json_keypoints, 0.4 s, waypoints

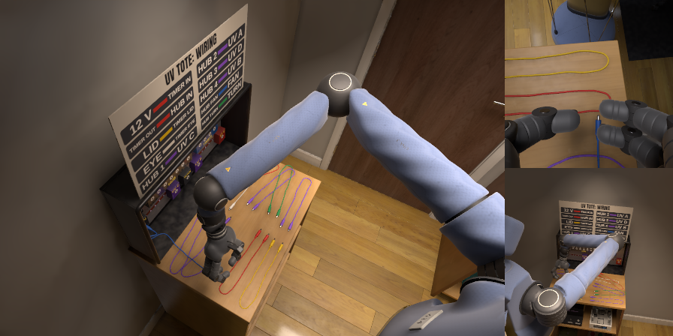R 597 88 92, -32 3 -95, -14 99 8, 19, tips 0 -21 158, 15 20 160, -15 20 160. Base. Camera 311 341 1132, 41 -45 -79, -68 -73 7
{"arm": {"points": [635.0, 84.5, 205.4, 599.6, 68.2, 90.3, 593.9, 106.8, 93.2], "thumb": [0.0, -21.4, 158.5], "index": [15.2, 20.4, 159.8], "middle": [-15.2, 20.2, 159.9]}, "base": [0.0, 0.0, 0.000]}

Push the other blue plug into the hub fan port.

{"arm": {"points": [628.3, 109.5, 177.1, 591.9, 84.3, 63.8, 575.7, 119.7, 67.9], "thumb": [0.0, -21.8, 158.3], "index": [15.2, 19.7, 159.8], "middle": [-15.2, 20.9, 160.3]}, "base": [0.0, 0.1, 0.000]}
